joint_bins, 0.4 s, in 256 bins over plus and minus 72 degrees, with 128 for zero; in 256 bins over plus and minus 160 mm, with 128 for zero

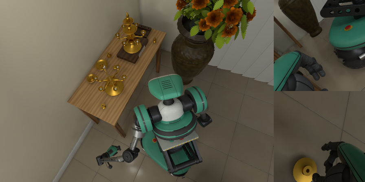R joints 1 14 -6 65 -19 -33 87, 214 -329 108, -22 24 -95, 46 -83 -32, 30, tips 15 41 124, 23 117 119, 5 55 97, -9 33 74, -19 34 67. L joints -18 28 52 61 96 -101 -136, 89 508 367, 5 -25 -97, -48 84 -25, 24, tips 14 -27 124, 24 -66 125, 7 -66 125, -10 -40 66, -22 -40 60. Torso joints 9. Base. Camera -200 261 2022, 45 -7 -89, -33 -94 -9

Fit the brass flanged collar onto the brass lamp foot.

136 126 124 110 119 135 141 84 128 129 127 128 129 128 128 132 132 128 128 130 128 127 128 128 128 128 128 128 128 128 64 128 128 128 128 128 128 128 128 128 128 128 128 128 128 128 128 128 128 128
